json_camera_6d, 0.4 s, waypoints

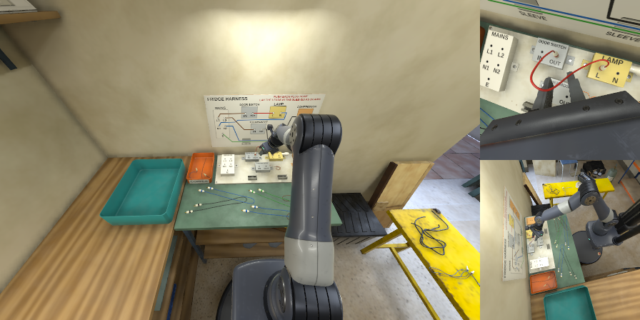R 134 -43 909, -27 34 90, 83 -40 39, 28. Base. Head 0 45. Camera 728, 0 -71 -71
{"arm": {"position": [0.134, -0.043, 0.909], "rotation": [-0.491, -0.854, 0.174, 0.829, -0.396, 0.394], "gripper": 0.028}, "base": [0.000, 0.000, 0.000], "head": [0.000, 0.786]}

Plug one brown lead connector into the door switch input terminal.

{"arm": {"position": [0.203, 0.001, 0.874], "rotation": [-0.736, -0.566, 0.371, 0.669, -0.528, 0.523], "gripper": 0.028}, "base": [0.000, 0.000, 0.000], "head": [-0.003, 0.786]}
